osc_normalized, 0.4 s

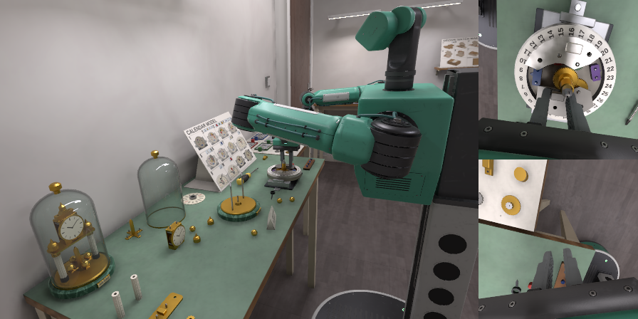R 427 -523 955, 0 0 -100, -91 -42 0, 16. L 448 -211 918, -1 0 -100, 100 1 -1, 24. Base. Camera 108 936 1383, 42 -84 -34, -90 -43 -7

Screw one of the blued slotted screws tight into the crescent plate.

[-0.017, 0.072, 0.107, 0.004, 0.002, 0.055, 0.70, -0.003, 0.004, 0.114, 0.000, 0.000, 0.000, 0.56, 0.000, 0.000, 0.000]
